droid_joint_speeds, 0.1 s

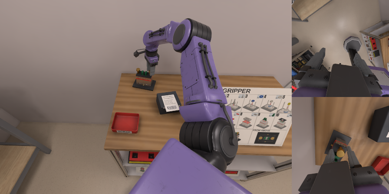R joints 130 44 -6 61 -4 -71 111, 510 -602 131, 0 1 -100, -87 49 0, 42. L joints 170 -8 -42 81 53 -118 1, 403 427 509, 0 0 -100, 0 -100 0, 94. Torso joints 807. Base. Head -50 49. Camera 100 -60 669, 41 -50 -76, -77 -64 0

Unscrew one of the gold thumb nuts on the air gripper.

[0.04, 0.18, 0.26, 0.00, -0.38, -0.05, -1.19, 0.83, 0.00, 0.00, 0.00, 0.00, 0.00, 0.00, 0.00, 0.00, 0.000, 0.000, 0.000, 0.00, 0.00, 0.00]
